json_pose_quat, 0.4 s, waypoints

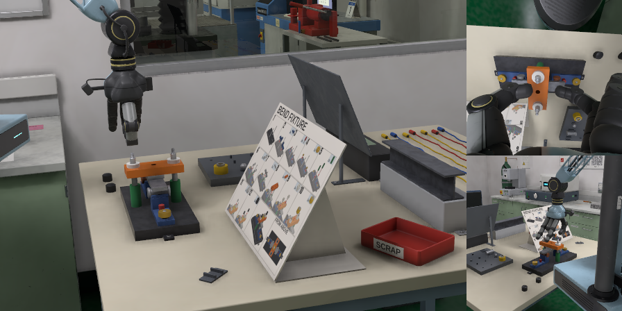R 525 3 189, 0 0 -100, -36 93 0, 39, tips 0 -33 158, 30 122 159, 0 29 160, -30 124 158. Base. Camera 1009 -1709 642, -13 95 -27, 99 12 -4
{"arm": {"position": [0.525, 0.003, 0.189], "rotation": [0.000, 0.181, -0.983, -0.001], "gripper": 0.039, "thumb": [0.000, -0.033, 0.158], "index": [0.030, 0.122, 0.159], "middle": [0.000, 0.029, 0.160], "ring": [-0.030, 0.124, 0.158]}, "base": [0.000, 0.000, 0.000]}

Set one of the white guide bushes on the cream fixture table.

{"arm": {"position": [0.532, -0.008, 0.163], "rotation": [0.000, 0.185, -0.983, 0.003], "thumb": [0.000, -0.032, 0.158], "index": [0.030, 0.125, 0.156], "middle": [0.000, 0.030, 0.160], "ring": [-0.030, 0.125, 0.157]}}
